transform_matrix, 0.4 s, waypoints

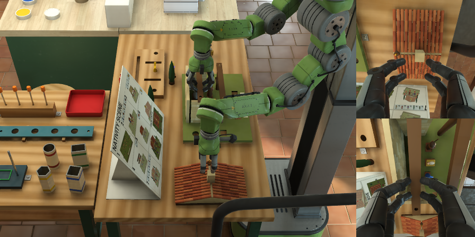R 417 -1 163, 0 0 -100, -100 0 0, 16, tips 18 -16 146, 18 16 145, -18 16 146, -18 -16 146. L 405 356 125, 0 0 -100, -2 100 0, 41, tips 18 28 147, 18 -29 146, -18 -29 146, -18 29 147. Base. Camera 517 1375 1383, -1 -70 -71, -100 1 1
right matrix: 0.005 -1.000 0.004 0.417 -1.000 -0.005 -0.003 -0.001 0.003 -0.004 -1.000 0.163; gripper: 0.016; thumb: 0.018 -0.016 0.146; index: 0.018 0.016 0.145; middle: -0.018 0.016 0.146; ring: -0.018 -0.016 0.146
left matrix: -1.000 -0.019 0.001 0.405 -0.019 1.000 0.003 0.356 -0.001 0.003 -1.000 0.125; gripper: 0.041; thumb: 0.018 0.028 0.147; index: 0.018 -0.029 0.146; middle: -0.018 -0.029 0.146; ring: -0.018 0.029 0.147
base: 0.000 0.000 0.000

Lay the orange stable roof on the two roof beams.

right matrix: 0.005 -1.000 0.006 0.417 -1.000 -0.005 -0.002 -0.001 0.002 -0.006 -1.000 0.152; gripper: 0.001; thumb: 0.018 0.006 0.135; index: 0.018 -0.014 0.130; middle: -0.018 -0.016 0.129; ring: -0.018 0.015 0.130
left index: 0.018 -0.028 0.146; ring: -0.018 0.029 0.146
